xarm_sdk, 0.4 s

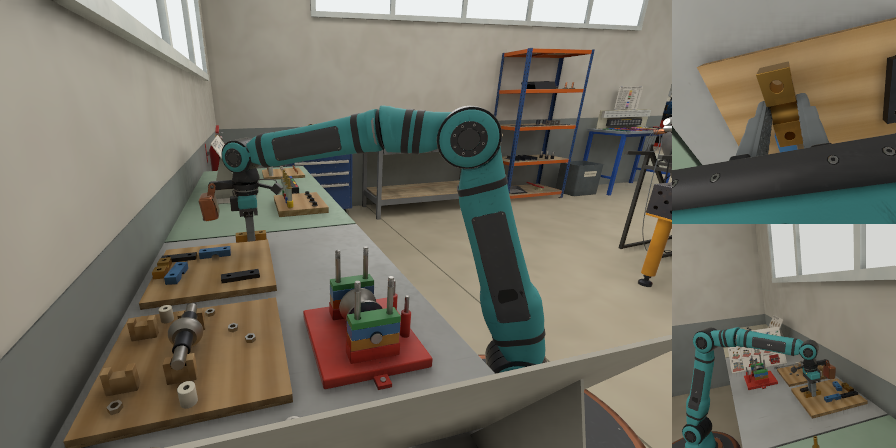R 676 -391 926, 0 -1 -100, -1 100 -1, 28. Base. Camera 667 551 1282, -23 -91 -34, -97 25 -1
arm.set_servo_cartesian([676.1, -390.6, 925.7, -179.6, 0.0, -179.6])
arm.set_gripper_position(215)
base.move(0.0, 0.0, 0.0)

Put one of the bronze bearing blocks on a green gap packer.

arm.set_servo_cartesian([641.2, -299.9, 975.2, -179.7, -0.1, -179.6])
arm.set_gripper_position(3)
